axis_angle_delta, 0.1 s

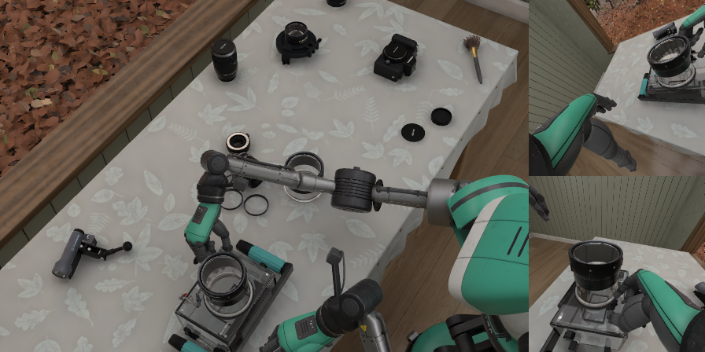R 701 -254 137, -27 43 -86, 80 60 5, 14, tips 15 26 124, 15 67 125, 6 44 74, -10 40 66, -21 39 59. L 584 15 236, 0 0 -100, -100 0 0, 96, tips 15 12 123, 21 -106 124, 4 -106 125, -13 -107 122, -28 -104 102. Camera 674 493 1446, -7 -59 -81, -98 18 -5

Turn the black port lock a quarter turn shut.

right position: 0.0 0.1 -0.1; gripper: 1.4; thumb: 0.0 0.0 0.0; index: 0.0 0.0 -0.1; middle: 0.0 0.0 -0.1; little: 0.0 0.0 0.0
left position: 0.0 0.0 0.0
